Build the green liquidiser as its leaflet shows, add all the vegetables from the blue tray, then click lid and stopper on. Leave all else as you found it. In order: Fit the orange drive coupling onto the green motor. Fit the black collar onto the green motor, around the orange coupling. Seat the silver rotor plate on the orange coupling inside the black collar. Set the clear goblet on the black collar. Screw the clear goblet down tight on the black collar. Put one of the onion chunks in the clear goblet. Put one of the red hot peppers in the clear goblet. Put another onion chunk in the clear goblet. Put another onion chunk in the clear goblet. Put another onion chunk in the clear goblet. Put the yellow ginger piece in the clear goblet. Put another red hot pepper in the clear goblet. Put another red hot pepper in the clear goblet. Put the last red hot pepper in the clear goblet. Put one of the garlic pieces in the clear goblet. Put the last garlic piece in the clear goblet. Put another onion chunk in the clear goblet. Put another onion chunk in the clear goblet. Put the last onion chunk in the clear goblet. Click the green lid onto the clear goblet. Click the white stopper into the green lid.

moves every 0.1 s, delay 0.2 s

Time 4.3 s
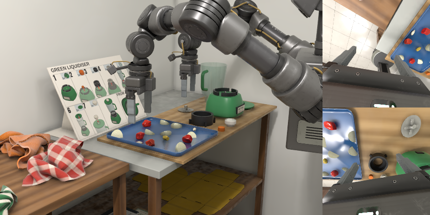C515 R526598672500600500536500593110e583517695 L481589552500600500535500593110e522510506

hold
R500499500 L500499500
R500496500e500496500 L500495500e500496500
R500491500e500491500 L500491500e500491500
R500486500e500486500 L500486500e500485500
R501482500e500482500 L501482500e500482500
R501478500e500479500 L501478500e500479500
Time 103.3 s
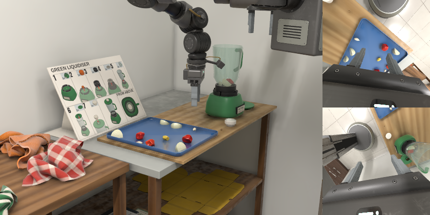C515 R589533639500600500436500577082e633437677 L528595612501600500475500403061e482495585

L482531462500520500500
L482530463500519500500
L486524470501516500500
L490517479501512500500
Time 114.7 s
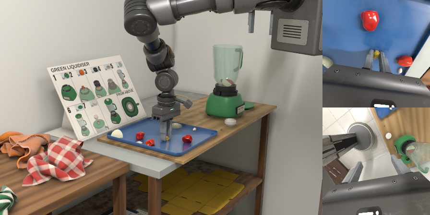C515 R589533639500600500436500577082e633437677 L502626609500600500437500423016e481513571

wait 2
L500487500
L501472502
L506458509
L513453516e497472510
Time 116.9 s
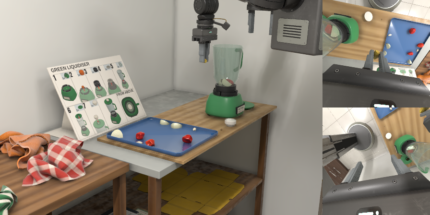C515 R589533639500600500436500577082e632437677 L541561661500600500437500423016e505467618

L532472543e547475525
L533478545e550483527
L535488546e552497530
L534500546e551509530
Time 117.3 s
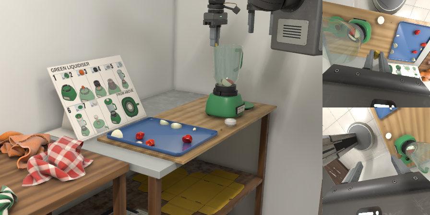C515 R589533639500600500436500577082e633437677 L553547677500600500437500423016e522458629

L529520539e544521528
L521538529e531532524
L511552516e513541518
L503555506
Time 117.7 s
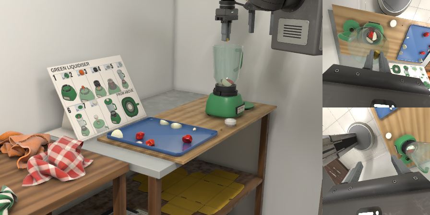C515 R590533639500600500436500577082e632437677 L567547695500600499437499423016e542460640

L498547499
L499533498501500500516
L499517499
L501506500
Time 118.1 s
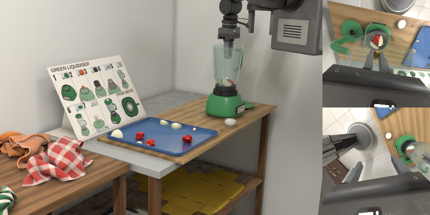C515 R589533639500600500436500577082e632437677 L570567699500600500437500423016e546475646

L501501500500500500500
hold
hold
L499499500
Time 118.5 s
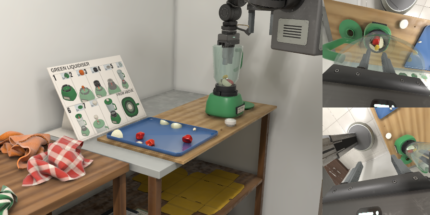C515 R589533639500600500436500577082e632437677 L570571699500600500437500423032e546478647

hold
hold
hold
L500487500
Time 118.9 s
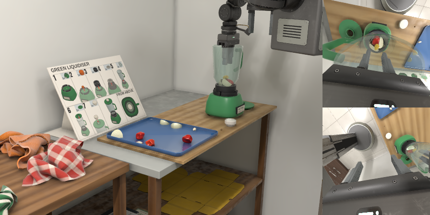C515 R589533639500600500436500577082e633437677 L570571699500600500437500423032e546478647

L500472500500499500500
L500456500500498500500
L499449496500498500500
L493450485500497500500
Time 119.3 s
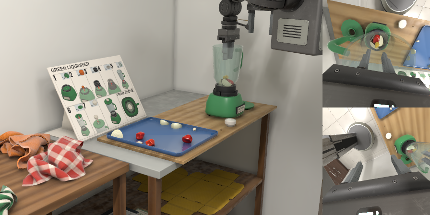C515 R589533639500600500436500577082e633437677 L570564699500600500437500422032e546475646

L486459472500497500500
L479477459499497500500e460475473
L474494451499498500515e456479469
L472507446499498500500e454487468
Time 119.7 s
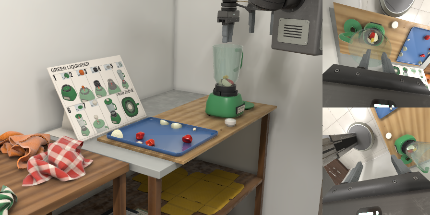C515 R590533639500600500436500577082e633437677 L566546692500600501440500420032e540462640

L474514446499498499500e454498469
L477523450499498499500e458509473
L478531454499497500500
L479537458
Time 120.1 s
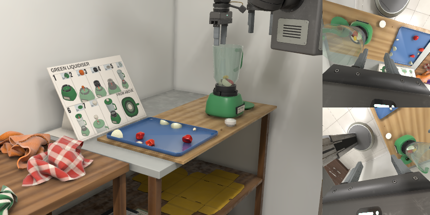C515 R589533639500600500436500577082e632437677 L556548671500600500443500418047e522456628

L480540460500498500500
L480541461500498500500
L480541460500497500500
L481540460
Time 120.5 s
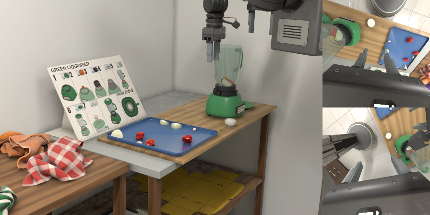C515 R589533639500600500436500577082e633437677 L547564655500600500445500416047e508464620

L481540460499498500500e477528480
L481540460499498500500e477529477
L481540461500497500500e478532474
L481540461e476539467
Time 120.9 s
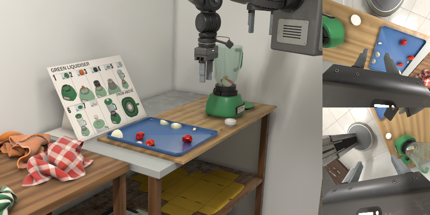C515 R589533639500600500436500577082e633437677 L539580638500600500448500415047e497477612

L480540460500498500500e476543462
L480540461500498500500e480541459
L480540461500497500500e482541453
L481539462e486538451
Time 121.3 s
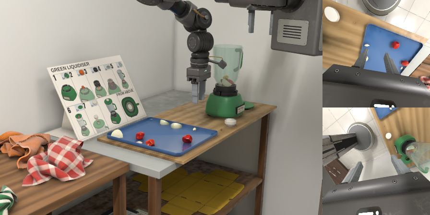C515 R589533639500600500436500577082e633437677 L531596623500600500451500413047e487492599

L482537463500498500500
L485530470500498501500
L490521479
L495510490
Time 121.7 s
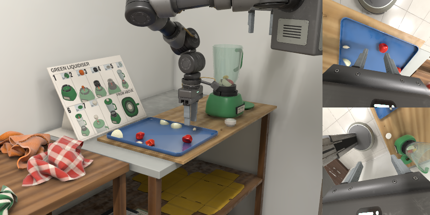C515 R589533639500600500436500577082e633437677 L523612607500600499454500411047e482507580

L499504496
hold
hold
hold
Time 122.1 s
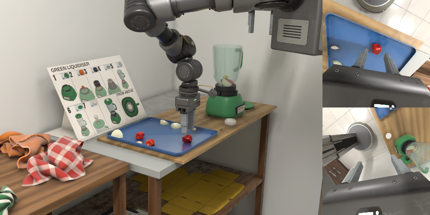C515 R589533639500600500436500577082e633437677 L521616603500600500454500411047e481510574

L500510500500500500503
L500520499
L501524499
L500521500
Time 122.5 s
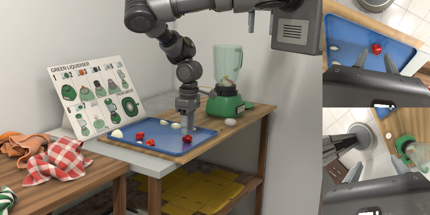C515 R589533639500600500436500577082e633437677 L521619603500600500454499411049e481511574

L500513500
hold
hold
L501499500501500500475
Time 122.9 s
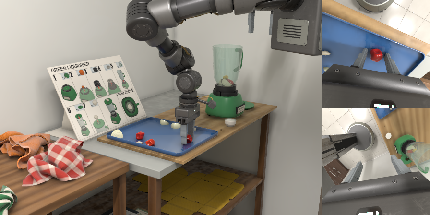C515 R589533639500600500436500577082e632437677 L521626603500600499454499411050e482517575

hold
L500500500500500500500
hold
hold
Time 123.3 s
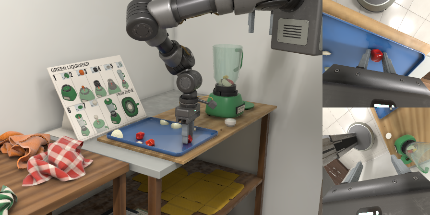C515 R589533639500600500436500577082e633437677 L521626603500600500454500411032e482517574

hold
L500487500500500500492
L501473501e496482500
L504459508e496472508
L509454516
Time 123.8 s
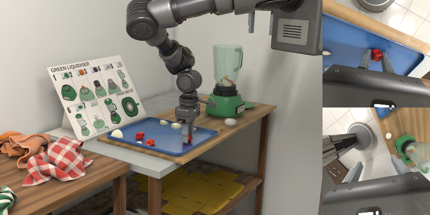C515 R589533639500600500436500577082e633437677 L521624603500600500454500411030e482516574

L515453528499500500504
L518458536499500500500
L521460542
L521462542
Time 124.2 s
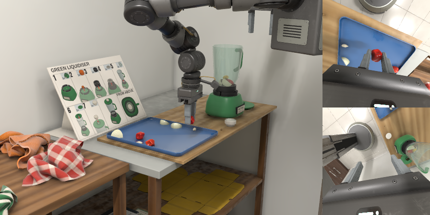C515 R589533639500600500436500577082e632437677 L524607609500600500454500411029e481505580

Re500501500 L521462541e518468543
L521462540
L520461540
L520462541
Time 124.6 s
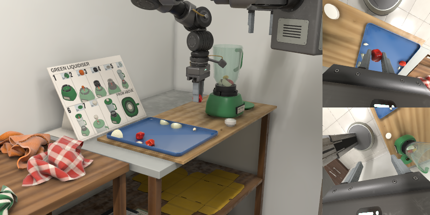C515 R589533639500600500436500577082e632437677 L533591626500600500454500411029e487494598

L521462541
L521463540
L520462540e529463526
L520462540e532459524
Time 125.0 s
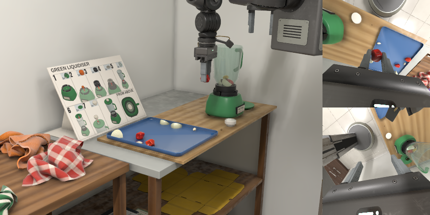C515 R589533639500600500436500577082e632437677 L541576642500600500454500411029e496481611

L520461541e532463521
L521462541
L521464542
L522468543
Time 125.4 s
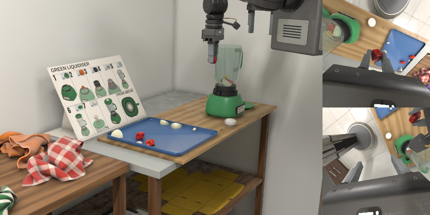C515 R589533639500600500436500577082e632438677 L549560658500600500454500411029e508467621

L523473546e544477522
L524480549e550481524
L525489552e552493527
L526502550
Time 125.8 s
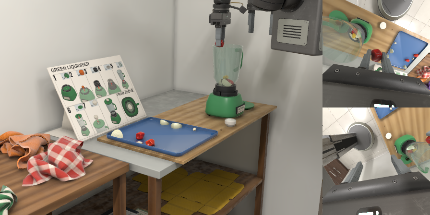C515 R589533639500600500436500577082e632438677 L558547675500600499454499411029e523458629

L521522541
L514540530
L506552516
L501554505
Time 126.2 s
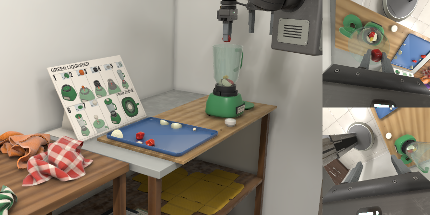C515 R590533639500600500436500577082e632437677 L568547695500600499454499411029e543460641

L499545499
L499533498501500500517
L500517499
hold
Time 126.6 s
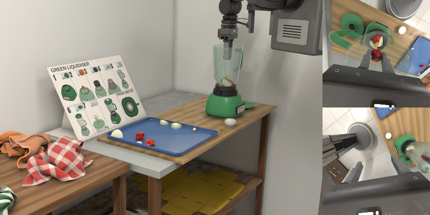C515 R589533639500600500436500577082e632438677 L570567699500600500454500411029e546474646

L501501500
hold
hold
hold
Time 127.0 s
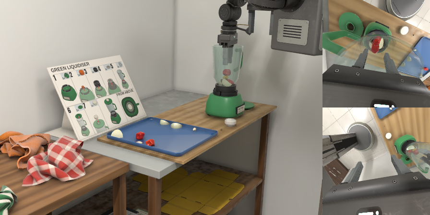C515 R589533639500600500436500577082e632437677 L570571699500600500454500411046e546477647

hold
L500486500500503500500
L500471500500506500500
L500455499500510500500
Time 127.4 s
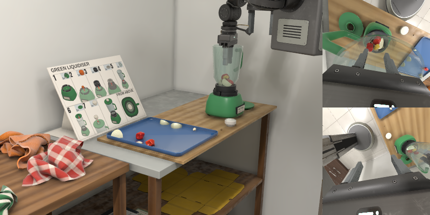C515 R589533639500600500436500577082e632438677 L570571699500600500454500411046e546477647

L498448497500512500500
L489449489500515500500
L477460478499516500500
L466478467499516500500
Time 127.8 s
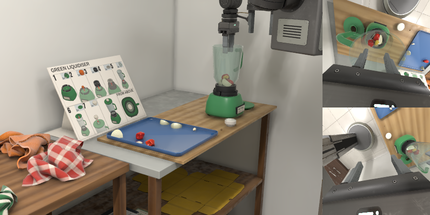C515 R589533639500600500436500577082e632438677 L569556699500600501444500417046e546466644

L458494462500514500500
L455507459500514500500
L457513459499514500500
L460520461499514500500e460503472
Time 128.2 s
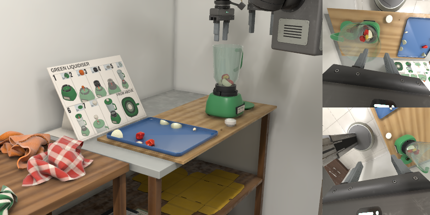C515 R590533639500600500436500577082e633438677 L557545688500600501427500432046e532455634

L463526464499513500500e464507474
L464532466500513500500e466513476
L465535467500513500500
L465537466500514500500e466525476
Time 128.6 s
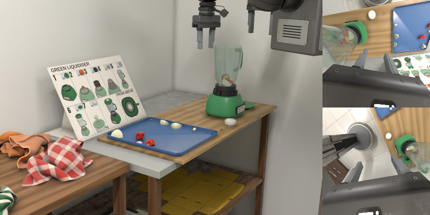C515 R589533639500600500436500577082e633438677 L540553672500600500415500447046e514456622

L465536467500514500500e466530474
L464537466500513500500e466535471
L465536466500513500500e469535469
L465536466500513500500e471536466
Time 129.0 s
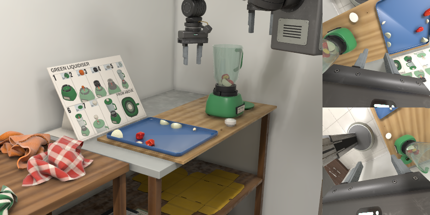C515 R589533639500600500436500577082e632437677 L526567658500600500406500465046e501466612

L466535467500513500500e475534466
L465536467500513500500e477534463
L465536467500514500500e482533465
L465537466500514501500e484534463
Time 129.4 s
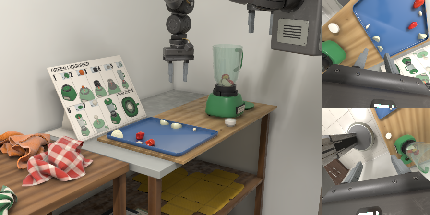C515 R589533639500600500436500577082e633438677 L512582645500600500402500482046e488480599

Re500499500 L465535467500513501500e487531463
L466535467500513500500
L466536467500514500500e493524468
L466535467501514500500e495525469
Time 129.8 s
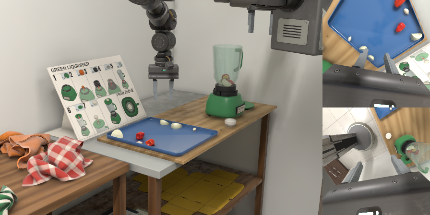C515 R589533639500600500436500577082e632437677 L498597632500600500400500501046e482493584

L467533469501512501500
L473526475500510501500
L482519483500507500500
L491509492500504500500
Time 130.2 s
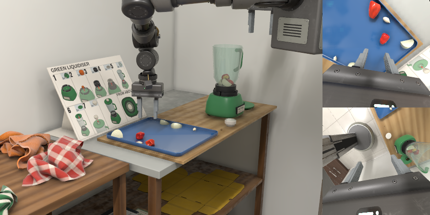C515 R589533639500600500436500577082e632437677 L484611618500600500402500520046e479502571

L498503497
hold
hold
hold
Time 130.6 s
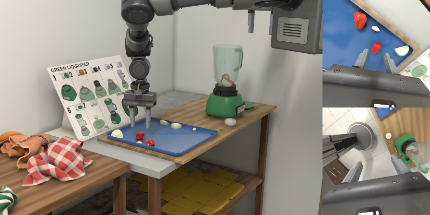C515 R589533639500600500436500577082e632437677 L479616614500600500404500526046e479505569

L499510497
L499520496
L500525496
L501521499
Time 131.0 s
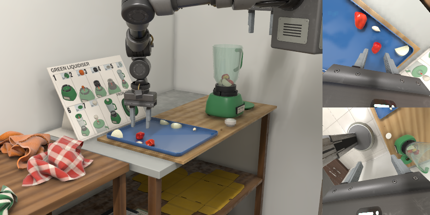C515 R589533639500600500436500577082e632437677 L479617614500600500403500526046e479505569

L501513500
hold
hold
L500499500501500500477
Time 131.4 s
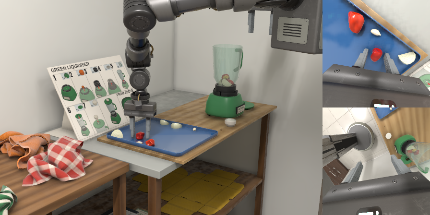C515 R589533639500600500436500577082e632437677 L479626612500600499403500526046e480511571

hold
L500500500500500500500
hold
hold
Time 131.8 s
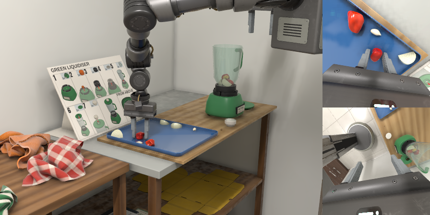C515 R589533639500600500436500577082e632437677 L479626613500600500403500526029e480511571

hold
L500487500500500500496
L501473501
L507459507
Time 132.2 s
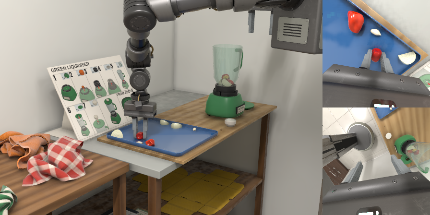C515 R589533639500600500436500577082e632437677 L479626613500600500403500526025e480511571

L516454514
L526456524
L532462531e502481525
L536465535e504481532
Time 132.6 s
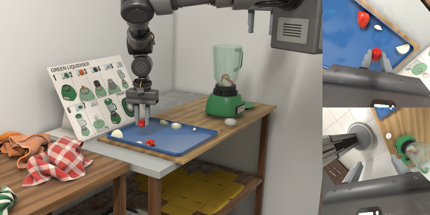C515 R589533639500600500436500577082e632437677 L481612615500600501403500526025e479503568

L536466535
L536466534
L536466533
L537466534
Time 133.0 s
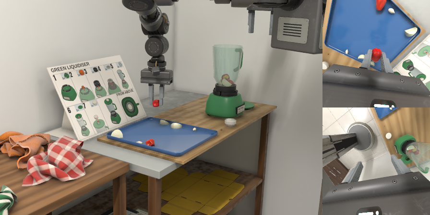C515 R589533639500600500436500577082e632437677 L495597628500600500403500526025e480495578

L536467534
L536466535
L536466535e520471538
L536466535e525464539
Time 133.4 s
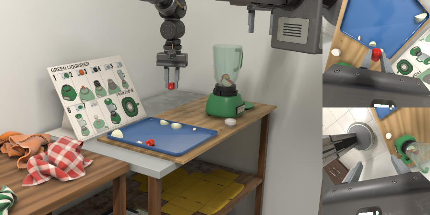C515 R589533639500600500436500577082e632437677 L509583642500600500403500526025e485488593

L536466534
L536465533e529469534
L536466533e532468532
L535466534e534470530
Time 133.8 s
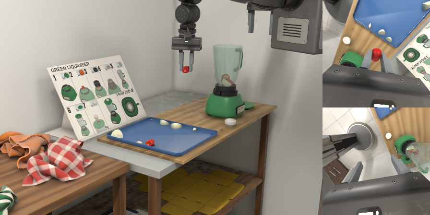C515 R589533639500600500436500577082e632437677 L524569656500600500403500526025e494476608

L536467535
L537467535e539475528
L538470536e544473527
L539475537e546480527
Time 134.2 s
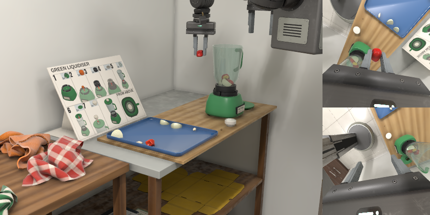C515 R589533639500600500436500577082e632437677 L538556669500600500403500526025e508465621

L541481538e548490528
L541490540
L541500540
L535519534
